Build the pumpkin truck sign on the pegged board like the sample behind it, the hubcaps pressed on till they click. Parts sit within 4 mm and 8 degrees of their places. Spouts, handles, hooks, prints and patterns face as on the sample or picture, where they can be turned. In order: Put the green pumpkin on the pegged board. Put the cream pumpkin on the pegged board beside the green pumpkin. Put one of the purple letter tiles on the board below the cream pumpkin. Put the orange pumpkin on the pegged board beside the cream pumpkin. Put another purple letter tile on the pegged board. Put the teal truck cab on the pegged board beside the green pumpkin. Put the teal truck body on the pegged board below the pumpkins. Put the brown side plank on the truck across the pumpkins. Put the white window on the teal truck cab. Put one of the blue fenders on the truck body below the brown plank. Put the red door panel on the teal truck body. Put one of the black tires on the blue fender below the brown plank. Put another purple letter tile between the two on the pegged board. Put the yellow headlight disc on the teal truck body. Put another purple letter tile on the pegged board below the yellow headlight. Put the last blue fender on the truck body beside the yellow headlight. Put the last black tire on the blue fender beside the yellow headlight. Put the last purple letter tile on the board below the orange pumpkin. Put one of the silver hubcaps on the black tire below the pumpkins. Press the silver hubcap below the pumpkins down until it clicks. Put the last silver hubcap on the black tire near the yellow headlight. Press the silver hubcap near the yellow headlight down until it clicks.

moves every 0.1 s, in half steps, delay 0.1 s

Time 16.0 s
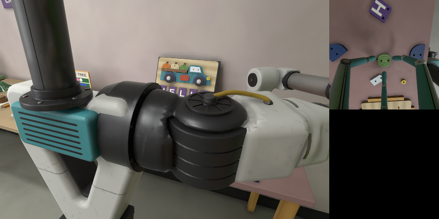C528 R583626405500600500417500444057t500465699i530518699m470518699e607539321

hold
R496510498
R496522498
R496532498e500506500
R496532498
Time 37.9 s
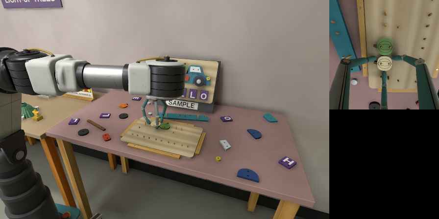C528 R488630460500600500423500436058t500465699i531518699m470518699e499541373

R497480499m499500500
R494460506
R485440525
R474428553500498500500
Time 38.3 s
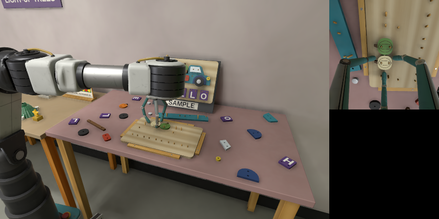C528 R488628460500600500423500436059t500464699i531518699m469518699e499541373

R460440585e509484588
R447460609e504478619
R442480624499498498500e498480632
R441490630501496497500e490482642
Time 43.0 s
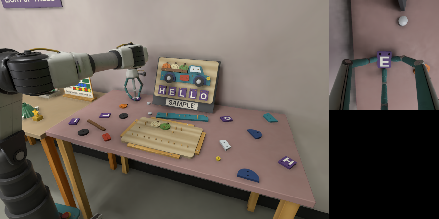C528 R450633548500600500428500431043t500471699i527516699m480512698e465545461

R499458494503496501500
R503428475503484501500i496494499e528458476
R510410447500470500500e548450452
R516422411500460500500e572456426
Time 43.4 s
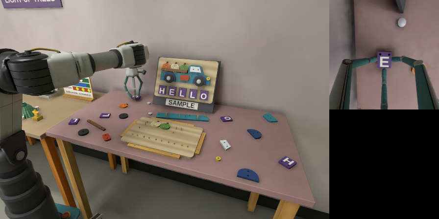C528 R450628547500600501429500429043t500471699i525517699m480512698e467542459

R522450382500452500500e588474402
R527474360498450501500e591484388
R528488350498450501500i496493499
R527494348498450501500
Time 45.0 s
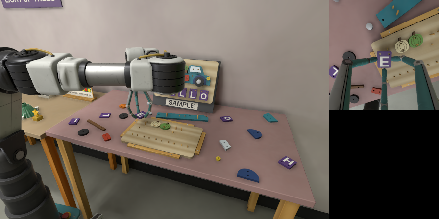C528 R468619459500600501531501405043t500471699i527516700m480512698e499540375

R526504353498450501500e448526330
R524516366498458501500e440528344
R518530384498466501500
R511542418
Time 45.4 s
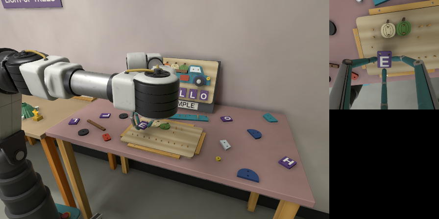C528 R473619436500600501555501416043t500471699i527516700m480512698e492543348

R505544455
R502534480
R500522493499498498500
hold
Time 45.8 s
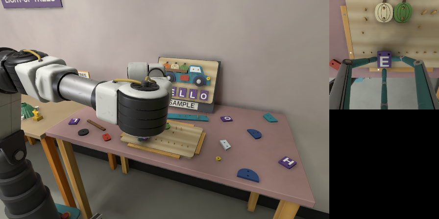C528 R475626426499600500562501422043t500471699i527516700m480512698e487545338

R497504499
R497500499
hold
hold
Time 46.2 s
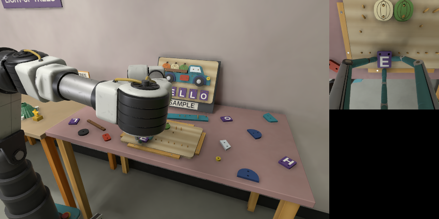C528 R475628425500600500563500422043t500471699i527516700m480512698e487544338

hold
R498498501
R498500501500502500500
R498502501
R498504501
R497504499
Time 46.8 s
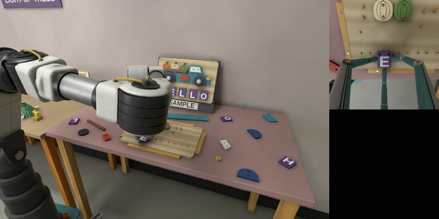C528 R475628426500600500562500422043t500471699i527516700m480512698e487544338

R497506499
R497508499
R497508499
hold
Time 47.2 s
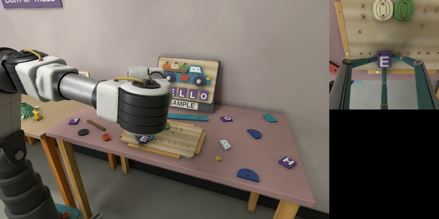C528 R475630426500600500562500421043t500471699i527516700m480512698e487544338

hold
hold
R499500498t500502500i498497499
Rt500501500i500500501
R499498498t500499500i501501500m499501500
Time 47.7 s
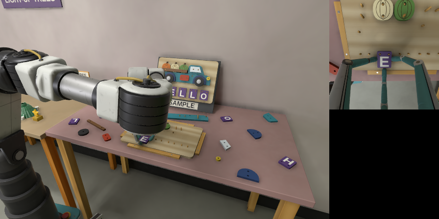C528 R475630426500600500562500422043t500470699i526516699m480512698e487544339

R499496498t500498500i502501500m498501500
Rt500498500i503501500m497502500
R497492499t500497500i503501500m497502500
R496476500t500496500i504502500m492504501
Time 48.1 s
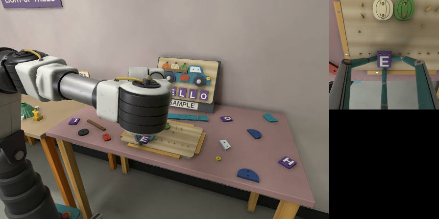C528 R475630426500600500562500421048t500468699i528517699m478513698e487544339

R494456506i502501500m492504501
R484438531e515504524
R471430560
R458444596
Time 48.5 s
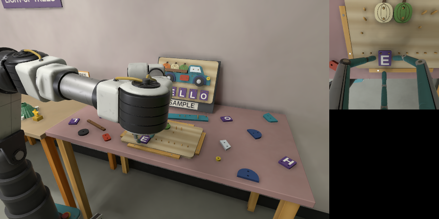C528 R475625427500600500562500421058t500464699i531519699m470518699e488544339

R448464618
R442482631500498500500
R438490636
R437494639
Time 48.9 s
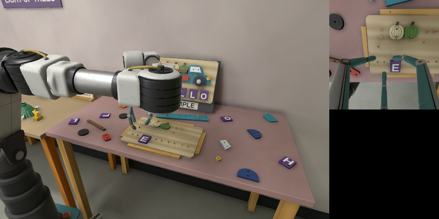C528 R468618444500600500562500422059t500464699i531519699m469518699e496541360

R437496639
R437498639e501480668
R437498639
R437496639
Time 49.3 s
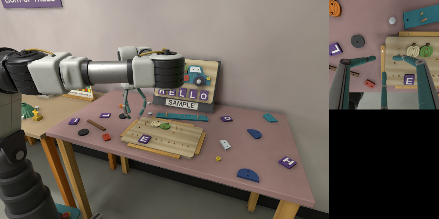C528 R458618466500600500563500422059t500464699i531519699m469518699e500538389

R439496638
R437496639
R439496638502498499500
R437498639e446496634
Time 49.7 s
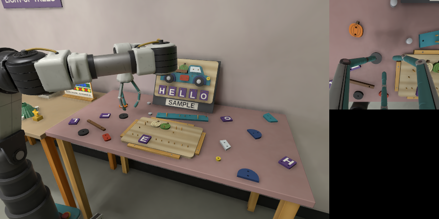C528 R449617489500600500563500422059t500464699i531519699m469518699e496536414

R438502636e439496626
R444514623e438504613
R451530605e442516594
R466540572e459520563
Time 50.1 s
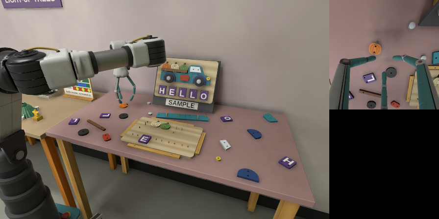C528 R439618511500600499563499422059t500464699i531519699m469518699e486535436

R480542540
R492532517
R498520504
R498510501
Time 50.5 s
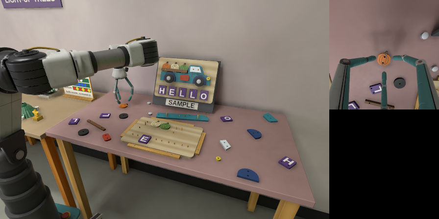C528 R435625520500600499563500423059t500464699i531519699m469518699e480538445

hold
hold
R498498497
hold
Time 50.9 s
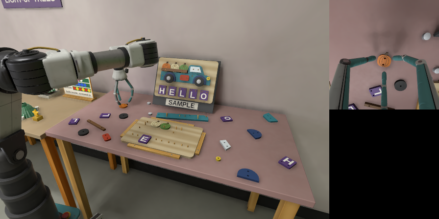C528 R435626521500600500563500423059t500464699i531519699m469518699e480538445

hold
R498510497
R496524498
R498532497
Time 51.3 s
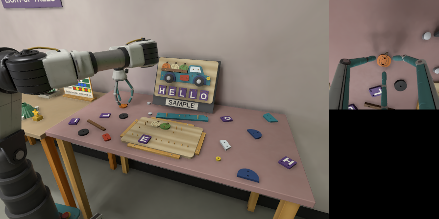C528 R435627520500600500563500423059t500464699i531519699m469518699e480539445

R497532499
R497524499
R497514499
R497506499
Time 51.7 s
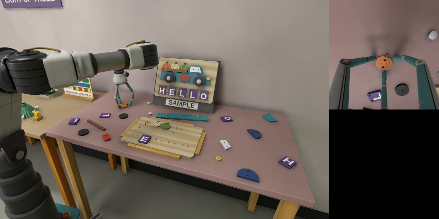C528 R435632520500600500563500422059t500464699i531519699m469518699e480541445

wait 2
Rm499500500
hold
Rt500505500i496497500m504497500
Rt500511500i491494500m509495500
Rt500511500i490494500m510494500
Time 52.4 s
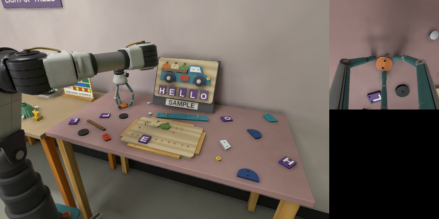C528 R435633520500600500563500422057t500466699i531518699m470517699e480542445

Rt500499500i500499500m500500501
Rt500502499i495497499m505497499
Rt500504498i493496498m507496498
Rt500507499i491496498m508495498
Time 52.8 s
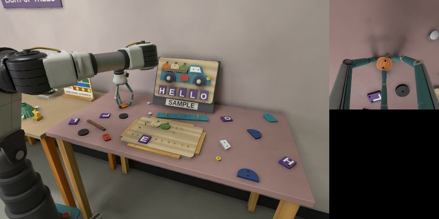C528 R435633520500600500563500423047t500471699i527515699m474515699e480541445

hold
hold
hold
R499482498
R500462496501498502500
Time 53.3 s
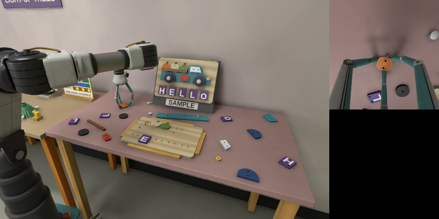C528 R435633520500600500563500423045t500472699i526515699m475515699e480542445

R508434483503496501500
R520416464502492499500
R541424437500488500500
R559444413500486500500
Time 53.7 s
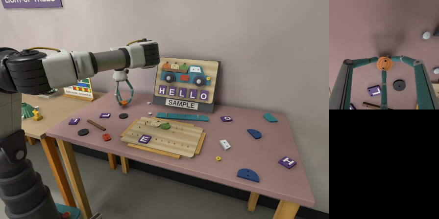C528 R437625518500600501565501424045t500472699i526515699m475514699e482538442

R572468395498486501500
R579484387500486500500e557492379
R579494384498484501500e551498376
R579498384497484499500
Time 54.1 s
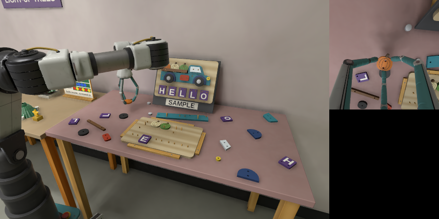C528 R448618504500600501570501429045t500472699i526515699m475514699e491536426

R579498384497484499500
R579498384499486498500
R579498384500486500500
R576502386500486500500
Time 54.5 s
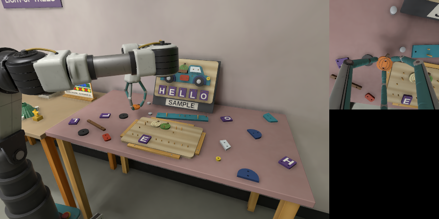C528 R461618485500600501576501435045t500472699i526515699m475514699e498536404

R569512397
R557524414497492499500
R539530441
R521530466
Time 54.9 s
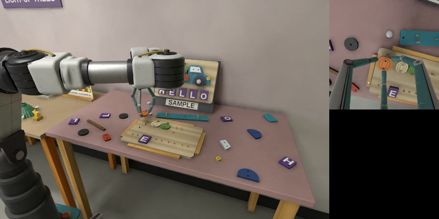C528 R473620469499600501580501440045t500472699i526515699m475514699e500539384

R508524486
R501516495t500505499m508497498
R499508498
hold
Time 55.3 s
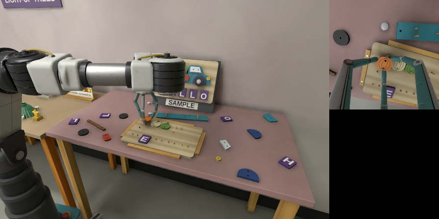C528 R476625465500600500581500441045t500472699i526515699m475515699e500540380

hold
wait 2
R496498500502502499500
R496500500
R496502500
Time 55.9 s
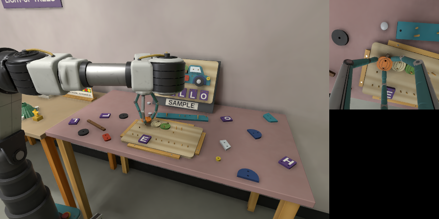C528 R476625465500600500581500441045t500472699i526515699m475515699e500540380

R497506499
R497508499
R497510499
R497512499
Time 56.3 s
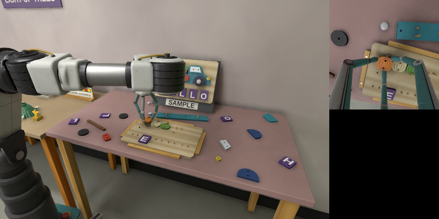C528 R476627465500600501580500441045t500472699i526515699m475515699e500540380

R497512499
R497512499
R497512499
hold
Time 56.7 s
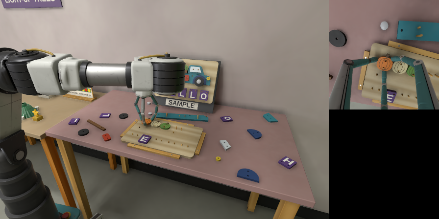C528 R476629465500600501580500440045t500472699i526515699m475515699e500541380

hold
Rm508495498
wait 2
Rt500502499i496498499m504498499
R497496499t500501500i500500501m500501500
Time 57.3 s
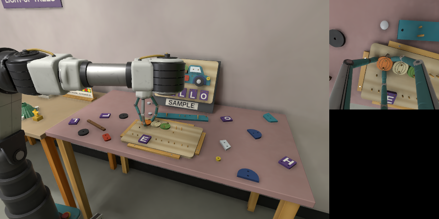C528 R476630465500600501580500441045t500472699i526515699m475515699e500541381

Rt500499500i501501500m499501500
R496494498t500498500i501501500m499501500
Rt500497500i502501500m498501500
R499490498t500497500i502501500m498501500
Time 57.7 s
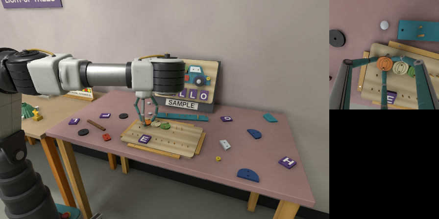C528 R476630465500600501580500440049t500470699i528516700m473516699e500541381

R497476499t500494500i504502500m496502500
R494458501500496500500i503501500
R473442509500472500500
R450436518500446500500
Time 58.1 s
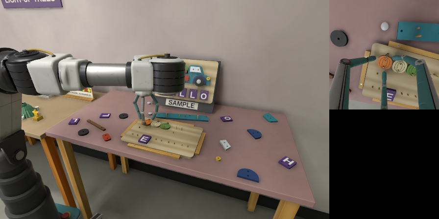C528 R475626465500600501581500442059t500464699i531518700m469518699e500540380

R423446531499424498500
R405462539499414498500e501482574
R393480544499408498500
R387490545500406500500
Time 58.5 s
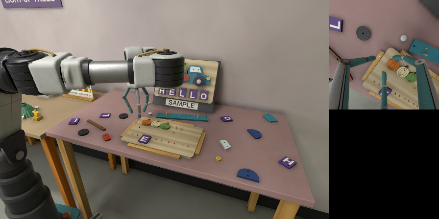C528 R464618470500600501598500478059t500464699i531518700m469518699e500539387

R385496546500406500500
R385498546500406500500
R385498546500406500500
R385498546500406500500e469490610
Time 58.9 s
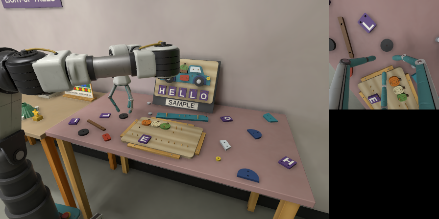C528 R446618478501600501595499530059t500464699i531518700m469518699e498537404

R386498548500406500500e467490607
R388504547500408500500e459492607
R397518542500424500500
R411532535500444500500
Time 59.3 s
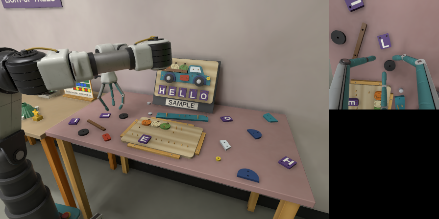C528 R428618486501600500568499573059t500464699i531518700m469518699e493535423

R437540524501466502500
R463540513
R483532503
R493520500
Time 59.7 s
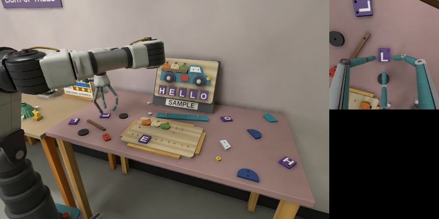C528 R419625490500600501553499585059t500464699i531518700m469518699e487537435

R497510499
hold
hold
hold
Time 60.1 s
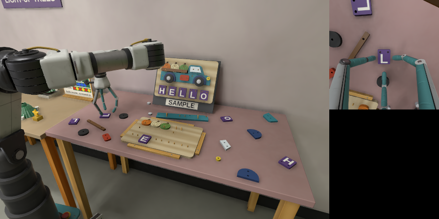C528 R418627490500600501552499585059t500464699i531518700m469518699e487538435

R499510498
R499522498499502498500
R499530498
R497528499
R497522499
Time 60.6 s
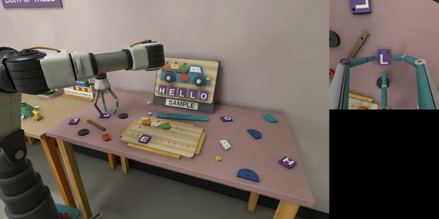C528 R419630490500600500553499585059t500464699i531518700m469518699e486540436

R497514499
hold
R499502498
hold
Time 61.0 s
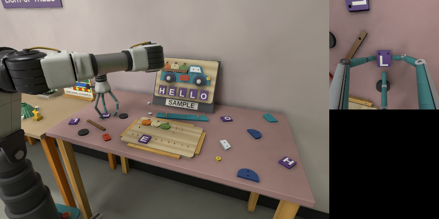C528 R418633490500600500553500585059t500464699i531518700m469518699e486541436

hold
Rt500505500i495498500m504497500
Rt500511500i490495500m509494500
Rt500501500i497499500m502499500
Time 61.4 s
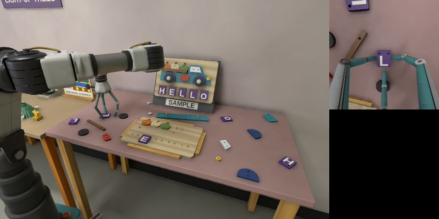C528 R419633490500600500553499585057t500465699i531517699m470518699e486541436

Rt500503499i494496499m505498499
hold
Rt500505499i494496499m505497499
hold
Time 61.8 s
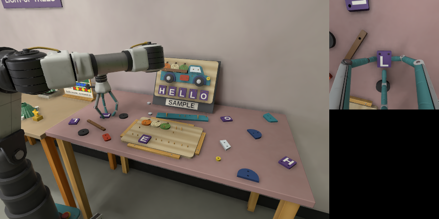C528 R419633490500600501553499585046t500469699i527516699m477514699e486541436

Rm501499500
Rt500504500
hold
hold
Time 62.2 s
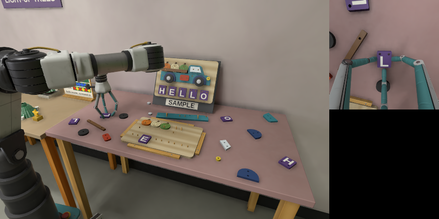C528 R419633490500600500553499585044t500470699i526516699m479512698e486541436

R497482499498500501500
R499462498498502501500
R506436491498514501500i496494499e512472481
R518424480500528500500e519466465
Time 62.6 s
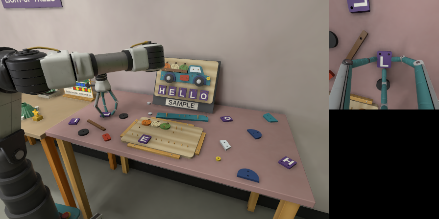C528 R419630490500600500554500584044t500470699i525517699m479512698e486541436

R536428464500542500500
R555442448500548500500
R568462438500550500500
R574480429499550498500
